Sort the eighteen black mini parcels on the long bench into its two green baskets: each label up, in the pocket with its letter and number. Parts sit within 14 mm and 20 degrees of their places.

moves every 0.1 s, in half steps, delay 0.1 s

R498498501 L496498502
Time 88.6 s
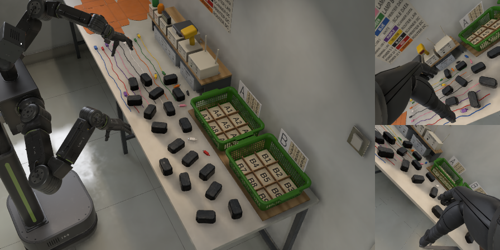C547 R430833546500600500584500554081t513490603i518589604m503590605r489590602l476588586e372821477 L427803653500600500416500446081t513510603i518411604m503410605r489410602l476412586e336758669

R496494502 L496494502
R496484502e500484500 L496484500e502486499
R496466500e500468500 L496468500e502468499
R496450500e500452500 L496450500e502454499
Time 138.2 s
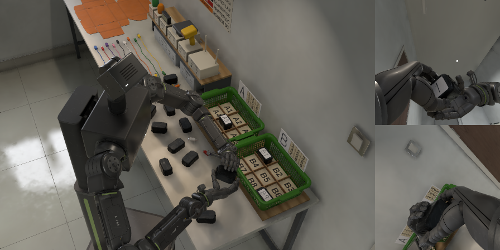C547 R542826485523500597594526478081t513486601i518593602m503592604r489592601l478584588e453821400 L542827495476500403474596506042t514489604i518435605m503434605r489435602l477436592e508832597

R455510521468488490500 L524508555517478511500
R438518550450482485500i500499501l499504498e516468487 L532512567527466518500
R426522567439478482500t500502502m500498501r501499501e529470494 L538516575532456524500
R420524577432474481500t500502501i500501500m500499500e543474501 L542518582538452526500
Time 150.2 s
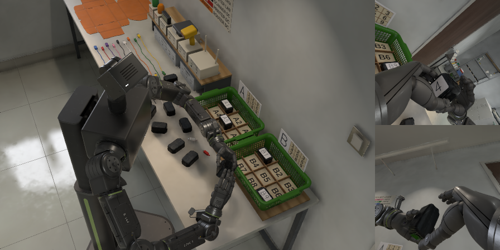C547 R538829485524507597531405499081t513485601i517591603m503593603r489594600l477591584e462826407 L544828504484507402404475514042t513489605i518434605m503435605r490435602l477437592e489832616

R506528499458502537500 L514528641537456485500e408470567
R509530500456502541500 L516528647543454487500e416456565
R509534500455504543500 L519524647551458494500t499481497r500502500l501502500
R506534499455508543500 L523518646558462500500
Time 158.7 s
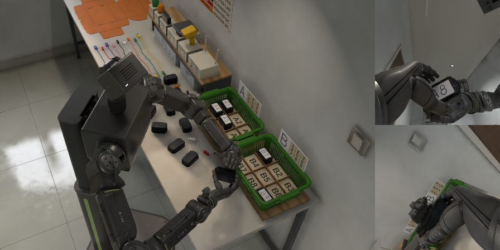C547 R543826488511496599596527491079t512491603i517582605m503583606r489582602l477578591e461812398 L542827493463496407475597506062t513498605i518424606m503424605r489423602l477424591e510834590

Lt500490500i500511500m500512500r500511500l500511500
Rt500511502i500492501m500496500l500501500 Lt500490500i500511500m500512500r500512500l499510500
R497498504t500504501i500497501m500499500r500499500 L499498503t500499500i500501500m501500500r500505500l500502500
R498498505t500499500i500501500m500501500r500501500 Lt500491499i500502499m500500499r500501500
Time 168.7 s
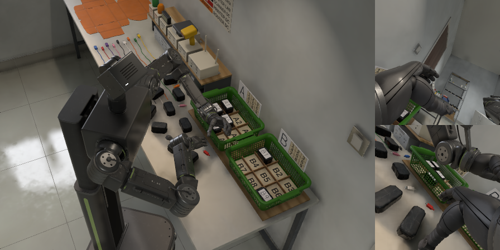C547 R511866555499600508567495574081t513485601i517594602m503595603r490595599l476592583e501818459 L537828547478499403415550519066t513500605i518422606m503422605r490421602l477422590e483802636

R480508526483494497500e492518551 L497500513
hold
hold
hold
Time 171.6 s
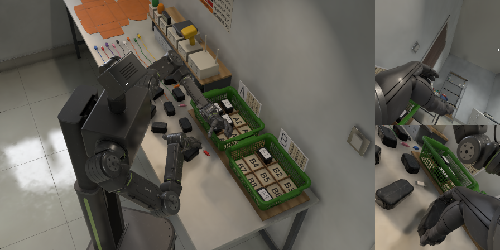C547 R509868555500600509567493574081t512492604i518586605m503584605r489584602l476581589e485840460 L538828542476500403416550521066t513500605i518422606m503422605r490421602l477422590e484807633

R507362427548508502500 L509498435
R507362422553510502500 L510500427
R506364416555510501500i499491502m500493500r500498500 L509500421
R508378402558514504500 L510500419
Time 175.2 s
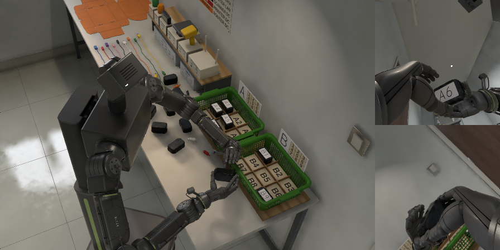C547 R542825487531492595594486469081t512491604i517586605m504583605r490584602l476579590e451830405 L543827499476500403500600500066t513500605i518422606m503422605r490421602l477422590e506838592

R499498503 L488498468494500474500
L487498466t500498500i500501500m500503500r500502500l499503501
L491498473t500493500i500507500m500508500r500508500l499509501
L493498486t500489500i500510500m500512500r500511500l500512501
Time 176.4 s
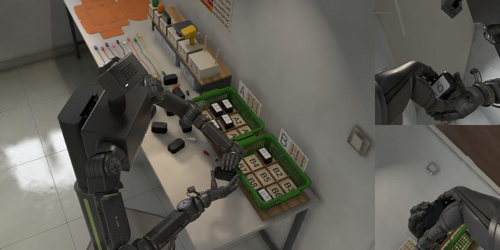C547 R542825488530492595594487469081t514487602i517588605m504587605r490587602l477580590e451830406 L542827493476500403511599497046t514491604i517433605m503433605r490434603l477435592e507838586

R496498497t499493495i500510494m500510496r500509496l500509496 L502498517i500510499
R495498491t499495497i501508495r500508497l500509495 L507498532504498503500t499481497r500502500
R493500486t500499499i501504497m500504498l499513492 L517502547514490511500m501508499l500499500
R492500484t500501501i501502498 L526504554526478520500r500502500l500500499
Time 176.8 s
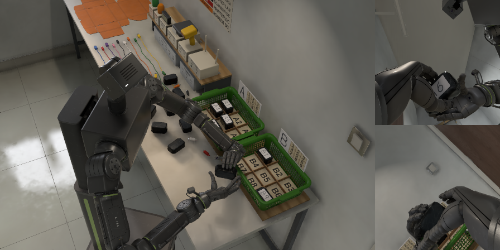C547 R542825486530492595594487469081t513481599i517594602m504596602r490596599l477589585e450830405 L543827497478502403509600500045t514492604i518433605m503434605r489434602l477437592e507837590

R495500487495502494500i500501498l499505497 L533508564535468529500
R499500489489502488500t500508504i500495502m500498502r500496502l500494504 L538508570543462536500
R502500495483504480500t500516504i500488503m500492504r500490503l500488507 L542510573548458541500t499480497l500502500
R502500495483504475500t500513504i500487502m500488503r500487503l500490506 L544512574549454543500
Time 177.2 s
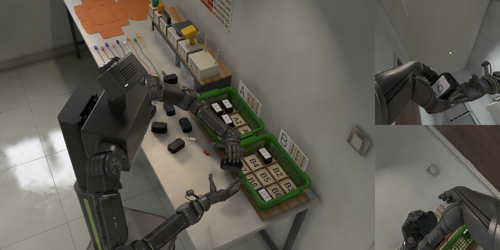C547 R541826484531495595593480469081t513489603i517587605m504594603r490593601l476588585e449829404 L551829508496524403486596525045t513492604i518434605m503434606r489434602l477437591e501830608

R495504485486502473500t500510502i500496501m500487502r500489502l500493504 L544516574549452543500
R487508475492500475500i500501499m500494501 L543518575548450541500
R484508472494496476500t500501500i500499499m500494500r500495500l500497501 L543522575546448542500
R487508475494494479500i500498499l500498501 L541524576543446541500
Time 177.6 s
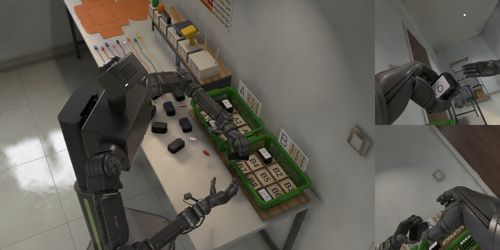C547 R540827481531496595588464470071t513498605i517581606m504582605r490581602l476581589e450825401 L559834522513553416452578541045t513492604i518434605m503434606r489434602l477438591e496817623

R490506480490492480500i500501500m500501500 L540528578541444540500
R495506485489492483500t500507500i500499500m500499500 L538530579540442538500
R495504489491492487500t500502500 L532532585537440537500t498480497r501503499
R496502493493494490500t500504501 L524532591536438535500
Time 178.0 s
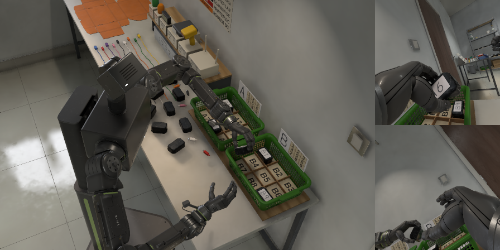C547 R539828478526499596585453476065t513502605i517579606m504580605r490579602l476580590e452821399 L567840537523575438422553534045t513492604i518434605m503434606r489434602l477438591e494805630

R497500495t500498500 L515532600536436535500
R496500497498498496500 L507530606535436534500
R497498499 L501530612535434534500
L497532616535434534500
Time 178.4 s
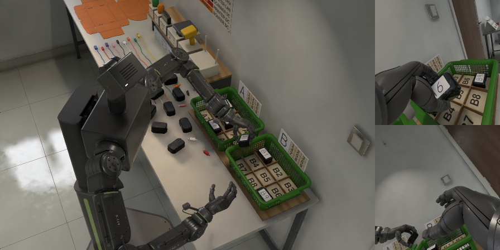C547 R539828477525500597584450479066t513500605i517578606m504579605r490579602l476580590e453820399 L569847556524590465405529508045t513492604i518434605m503434606r490434602l477438591e491799633

L492530621532434533500
L489528623532436533500
L486526613529442530500
L487522598524450526500
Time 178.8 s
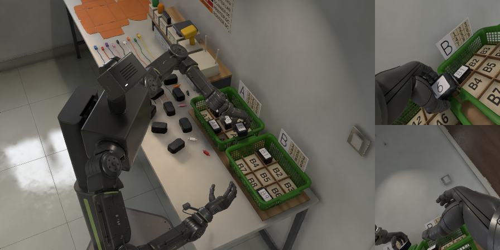C547 R539828478525500597584450479066t513500605i517578606m504579605r490579602l476580590e453820399 L567852578514599490404511474045t513492604i518434605m503434606r490434602l477438591e491796634

L489516575519462520500
L492510556515472512500
L495506530
L497502513505494504500
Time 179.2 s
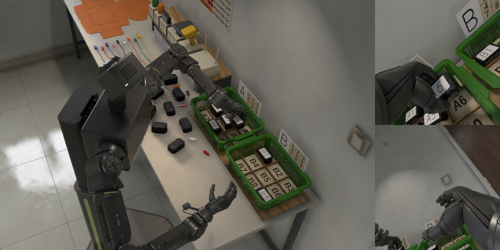C547 R539828478525500597584450479066t513500605i517578606m504579605r490579602l476580590e453820399 L565855590505600502410506457045t513492604i518434605m503434606r490434602l477438591e491796634

hold
hold
hold
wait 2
L499514498502500499500
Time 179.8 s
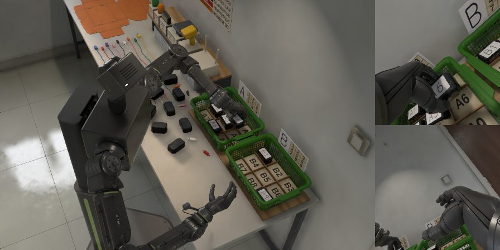C547 R539828478525500597584450479066t513500605i517578606m504579605r490579602l476580590e453820399 L565855590504600502410505456045t513492604i518434605m503434606r490434602l477438591e491796634

L498532496504500500500
L498558496505502502500
L498576496508502503500
L498588496e514546479
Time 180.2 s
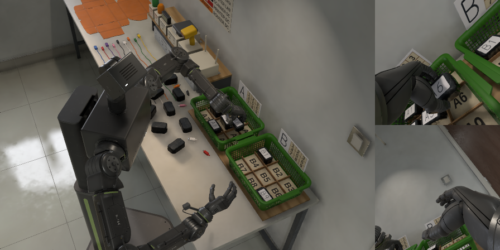C547 R539828478525500597584450479066t513500605i517578606m504579605r490579602l476580590e453820399 L566864590503600505410505457045t513492604i518434605m503434606r490434602l477438591e492801632

L498590496505502502500e513546478
L498576496t499480497i500508499m500508498r500502500e511536481
L496556497t499485498i500506499m500506498
L497532499t500495500i500502500m500502500r500501500l500501500
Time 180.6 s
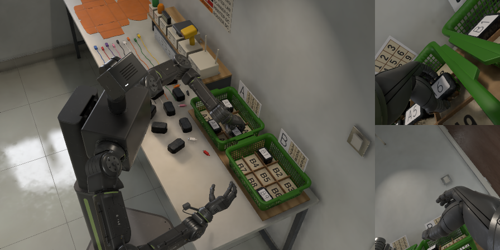C547 R539828478525500597584450479066t513500605i517578606m504579605r490579602l476580590e453820399 L566878590502600507409505458045t513492604i518434605m503434605r490434602l477438591e494808629

L497516499t500501500i500499500m500499500r500499500l500499500
Lt500501500m500498500l500498500
L498498501t500501500i500498500m500498500r500498500l500497500
L498482501t500502500i500497500m500497500r500497500l500497500
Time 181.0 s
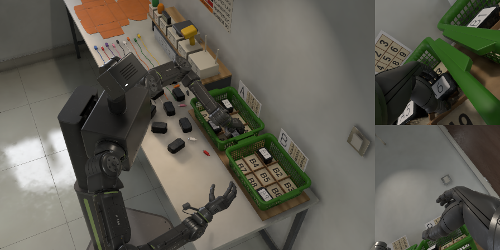C547 R539828478525500597584450479066t513500605i517578606m504579605r490579602l476580590e453820399 L566880589502600507409505458050t513494604i518432605m503432606r490432602l477436591e494809628

L498464501t500504500i500496500m500496500r500496500l500496500
L497438499
L497416495499500498500t499500500i500498500m500497500r500497500l500494500
L495400473489508497500t500498500l500495501
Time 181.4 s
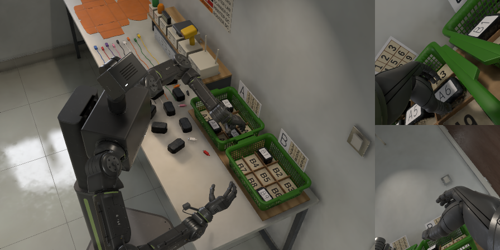C547 R539828478525500597584450479066t513500605i517578606m504579605r490579602l476580590e453820399 L565871589503600507409506458057t513497604i518428605m503428606r490429602l477432591e494805630

L493396447476516492500t500497500i500499500
L490412415461528489500r500499500
L488428389448536486500t500502500i500496500m500497500r500496500l500497499
L488444376440540484500t500505500i500494500m500494500r500493500l500494498
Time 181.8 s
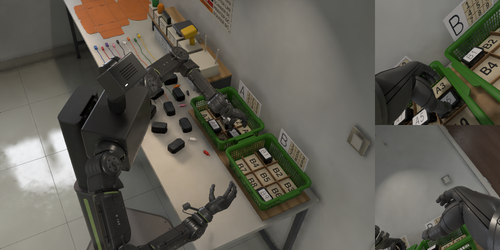C547 R539828478525500597584450479066t513500605i517578606m504579605r490579602l476580590e453820399 L565856576509599487405504470056t513495604i518427605m503427606r490427602l477427592e491798633

L486452372437540483500
L482456377437542483500r500497500
L477458379435542484500
L475460385435544484500
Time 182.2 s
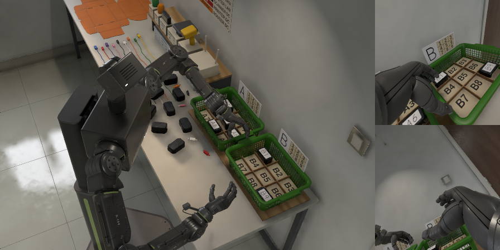C547 R539828478525500597584450479066t513500605i517578606m504579605r490579602l476580590e453820399 L562847553510586450401508493065t513500604i518422605m503422606r490421602l477422590e491798634

L471462387435542484500
L467462391435542484500
L462460396435540484500
L459458397435538482500
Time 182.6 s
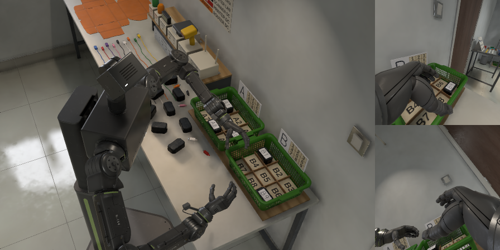C547 R539828478525500597584450479066t513500605i517578606m504579605r490579602l476580590e453820399 L557840533501561420403519513066t513500604i518422605m503421606r490421602l477422590e492805631

L456458401434536480500
L453458403434534480500
L454458406435532482500
L458462418443528484500
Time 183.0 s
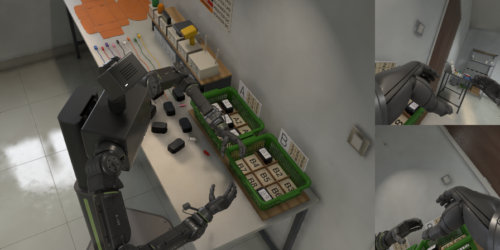C547 R539828478525500597584450479066t513500605i517578606m504579605r490579602l476580590e453820399 L549831515487526404410537522066t513500604i518422605m503421606r490421602l477422590e493820623

L465468431451522487500e509574435
L471474447463516490500
L478482462472512494500
L486488478484508495500
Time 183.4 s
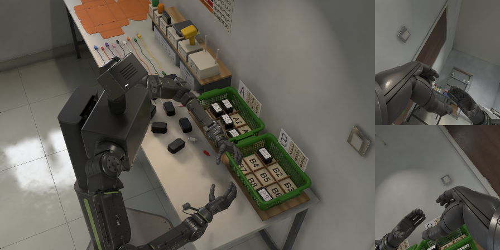C547 R539828477525500597584450479066t513500605i517578606m504579605r490579602l476580590e453820399 L544825504477503403415549521066t513500604i518422605m503421606r490421602l477422590e495831613

hold
hold
hold
hold
B499501505
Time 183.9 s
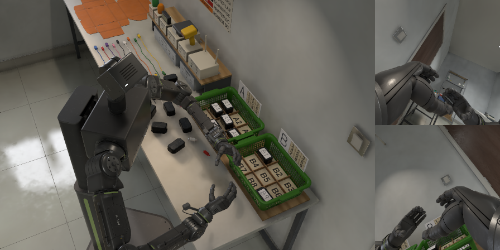C547 R539828477525500597584450479066t513500605i517578606m504579605r490579602l476580590e453820399 L543825503476500403416551521066t513500604i518422605m503421606r490421602l477422590e495832611

B498504515
B497507527
B495510537
B493513547
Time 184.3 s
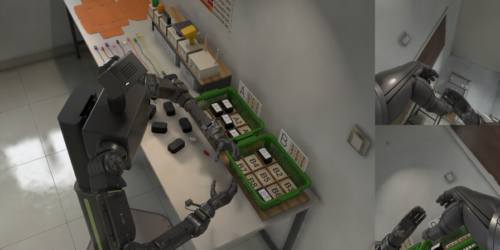C547 R541828488518499598585450484066t513500605i517578606m504579605r490579602l476580590e461820404 L544825513482501402415550515066t513500604i518422605m503421606r490421602l477422590e488832619

B492516556
B491517564
B490519570
B489520575
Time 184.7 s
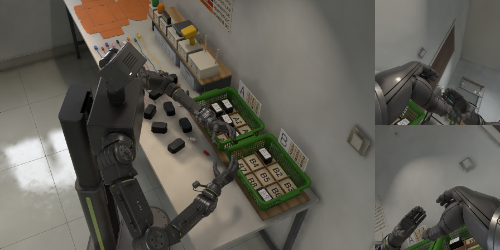C547 R542828516500500600587450500066t513500605i517578606m504579605r490579602l476580590e479820419 L541825542500500400414550500066t513500604i518422605m503421606r490421602l477422590e467832635

B489521579
B488522582
B488522583
B488522582
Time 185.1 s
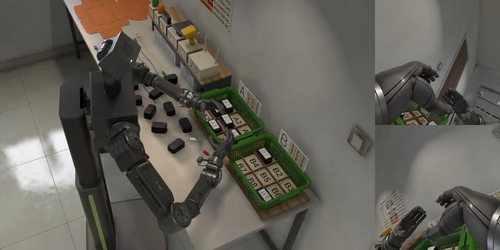C547 R537828553476500597584450520066t513500605i517578606m504579605r490579602l476580590e497820443 L529825578524500403416550480066t513500604i518422605m503421606r490421602l477422590e435832651

B488521579
B489520575
B490519570
B491517563
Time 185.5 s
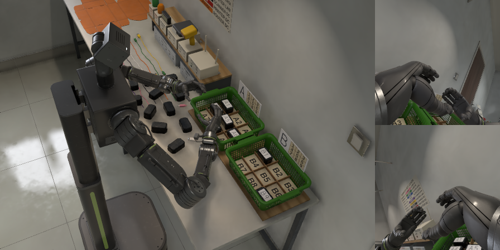C547 R523828585455500589577450538066t513500605i517578606m504579605r490579602l476580590e510820470 L510825608545500411423550462066t513500604i518422605m503421606r490421602l477422590e403832658

B492515555
B494512546
B495510536
B497507525
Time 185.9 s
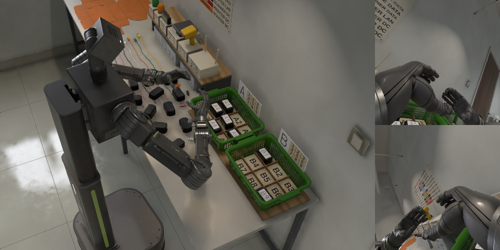C547 R512828604443500582571450549066t513500605i517578606m504579605r490579602l476580590e514820487 L495825624557500418429550451066t513500604i518422605m503421606r490421602l477422590e382832659

B498504514
hold
hold
hold
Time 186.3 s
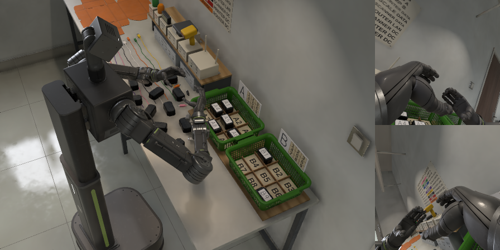C547 R509828607441500581570450551066t513500605i517578606m504579605r490579602l476580590e515820491 L493825627559500419430550449066t513500604i518422605m503421606r490421602l477422590e378832659

hold
hold
hold
Lt500503500i500495499m500498499
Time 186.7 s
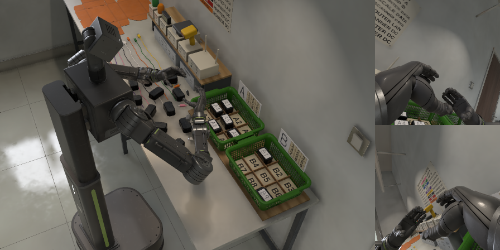C547 R509828607441500581570450551066t513500605i517578606m504579605r490579602l476580590e515820490 L493825627559500419430550449066t513500604i518422605m503421606r490421602l477422590e379832659

Lt500513498i500485495m500490497r500495499l500498499
Lt499522493i500478491m500480493r500487497l499490495
Lt500526486i500477489m500473488r500476491l498482489
Lt500519486i500481488r500475488l498478483
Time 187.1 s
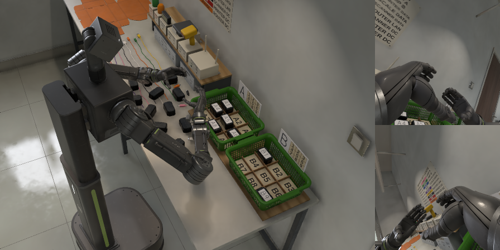C547 R510828607441500581570450551066t513500605i517578606m504579605r490579602l476580590e515820490 L493825626559500419430550449081t512520599i518401598m503403599r490408599l476412586e379832659

Lt499511491i500489492m501487492
Lt500505495r500491493
Lm500497498r500496496l499495495
Lt501501499
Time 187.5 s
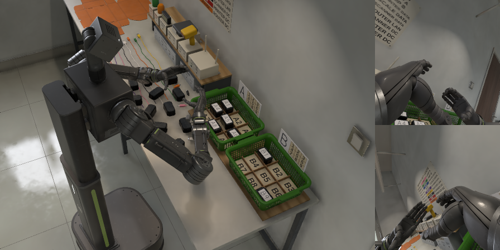C547 R510828607441500581570450551066t513500605i517578606m504579605r490579602l476580590e515820490 L493825626559500419430550449081t512531590i518390590m504390591r490390588l475397572e379832659

R499498494
R500498487 Lr500499500
R502500477501502502500
R503500467503504501500 L498498496t500498502i500502502m500503502r500502502l501501502
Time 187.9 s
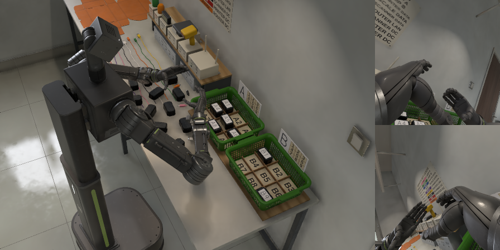C547 R510828605442499581570450550066t513500605i517578606m504579605r490579602l476580590e514819489 L493825627559500419430550449081t513532589i518390590m503390591r490389587l474395570e379832659

R506500459503504501500 L502502486506502499500t500492506i500508506m500508506r500508506l502506507
R507500452503504501500 L504506473514506497500t500488509i500512509m500512509r500512509l502509510
R508500444503504501500 L510510454527512495500i500512509m500512509r500512509l502511510
R510500436503504501500 L515516436538516494500i500510507m500505504r500510507l501505504
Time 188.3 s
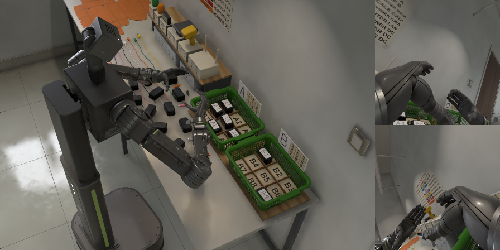C547 R511829597444498583572450548066t513500605i517578606m504579605r490579602l476580590e513817482 L494826622556506417429555455081t513522597i518400598m503400600r490400596l476403579e381832660

R512500427503502501500 L519522418550522492500t500496502i500505503m500505503r500505503l500505504
R514500421503502501500 L521526404558528491500t500496502i500503502r500503502
R512500418 L521530400563534488500t500499501i500502501m500502500
R514498417500498500500 L519534401567536486500t500500499i500505502m500504501
